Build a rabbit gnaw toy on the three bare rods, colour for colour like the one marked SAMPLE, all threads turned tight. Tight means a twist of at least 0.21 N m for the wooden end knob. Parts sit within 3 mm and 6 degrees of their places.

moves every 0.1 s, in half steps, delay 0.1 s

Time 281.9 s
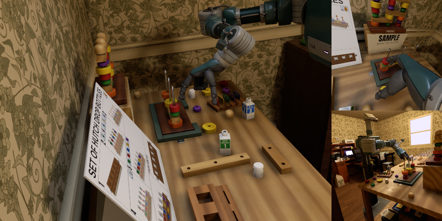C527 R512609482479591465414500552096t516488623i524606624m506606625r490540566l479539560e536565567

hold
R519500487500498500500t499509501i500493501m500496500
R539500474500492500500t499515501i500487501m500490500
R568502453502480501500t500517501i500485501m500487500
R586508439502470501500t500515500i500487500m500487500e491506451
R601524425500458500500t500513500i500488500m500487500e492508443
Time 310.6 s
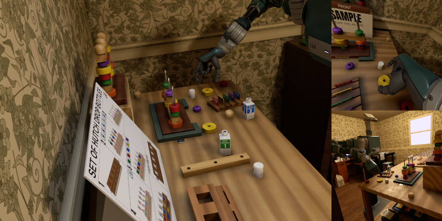C527 R528625559486591461406500534044t515506624i515587626m507543574r490540566l479539559e611555628

R502510501
hold
R501500498502500501500
hold
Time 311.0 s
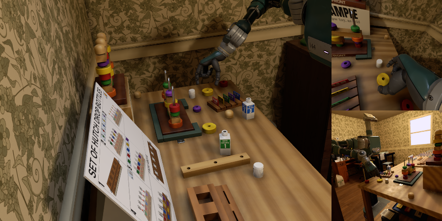C527 R528628560486591462407500536044t515506624i515587626m507543574r490540566l479539559e610555628

hold
R502518497t500503500i500499500
R502538497t500505500i500497500
R502544497t500505500
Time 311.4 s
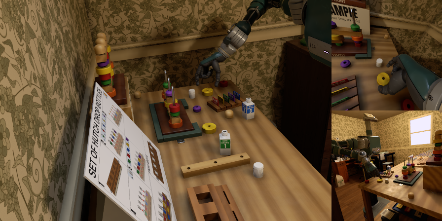C527 R528630560485591462407500536042t515508624i515587626m507543574r490540566l479539559e609555628

R501538498t500504500i500496500
R501526498t500504500i500496500
R501514498i500496500
Rt500503500i500496500
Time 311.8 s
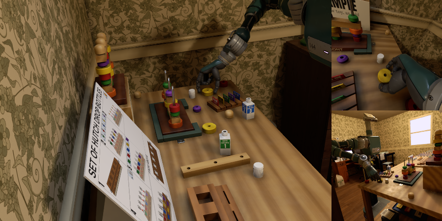C527 R528637560485591462407500536034t515513624i515582626m507543574r490540566l479539559e605557627

Rt500503500i500495500
Rt500504500i500495500
Rt500504500i500494500
Rt500504500i500494500
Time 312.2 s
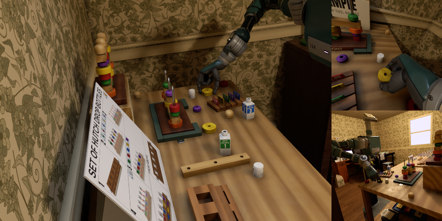C527 R528638560485591462407500536028t515517624i515576626m507543574r490540566l479539559e605557627

Rt500503500i500495499
Rt501507499i501492498m500500498r500500498l500500498
R502486497t501512498i502489498m500500497r500500497
R500470493i501490498m500500497r500500497l500500497
R496450482t501513498i501488498m500500497r500500497
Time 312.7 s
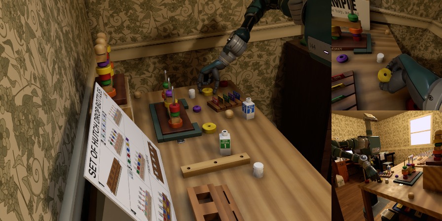C527 R528637560485591462407500536027t515517624i515574625m507543572r490540564l479540558e605557627

R492436467m500500497r500500497l501501498
R480428442m500500497r500500497l501501498
R472426416500502500500
R464426393500510500500t500512498m500500497r500500497l500500498e378524467
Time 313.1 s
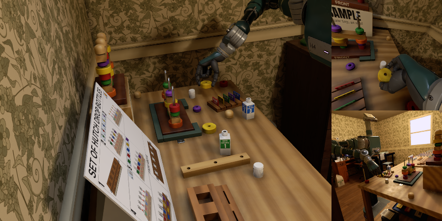C527 R526625554485591462407500536027t515517624i515574625m507543568r490540561l479540555e603557627

R459430379500516500500e344516440
R456430373500520500500m500500497r500501497l500500498e330504415
R459430372500520500500e338496393
R458426374500516500500e360488387
